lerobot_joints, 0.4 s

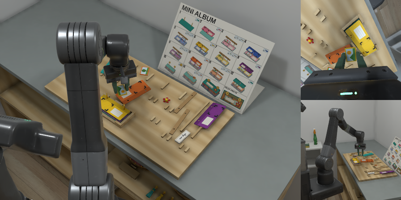R joints -21 32 90 2 53 -19, 530 118 109, 7 5 -100, -63 78 0, 33. Torso joints 415. Camera -380 -340 1145, 63 24 -74, 35 -94 0
{"j1.pos": -21.1, "j2.pos": 31.8, "j3.pos": 90.3, "j4.pos": 1.9, "j5.pos": 53.1, "j6.pos": -18.8, "grip.pos": 30, "t1.pos": 415.1}

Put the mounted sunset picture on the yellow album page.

{"j1.pos": -31.2, "j2.pos": 27.2, "j3.pos": 99.9, "j4.pos": -4.1, "j5.pos": 43.1, "j6.pos": -36.1, "grip.pos": 26, "t1.pos": 415.1}
